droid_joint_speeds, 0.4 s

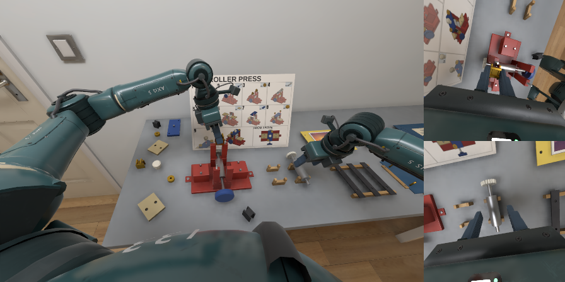R joints 73 45 -79 100 -110 75 29, 522 -172 78, 26 14 -96, 44 -90 -1, 54. L joints 76 41 -70 100 -89 89 -8, 469 127 151, -1 -28 -96, -90 -41 13, 20. Torso joints 366. Base. Camera 107 27 497, 68 23 -70, 32 -95 0

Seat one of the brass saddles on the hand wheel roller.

[0.00, 0.00, 0.00, 0.00, 0.00, 0.00, 0.00, 0.51, -0.04, 0.06, 0.00, 0.12, -0.10, -0.10, 0.01, 1.00, 0.000, 0.000, 0.000, 0.000]
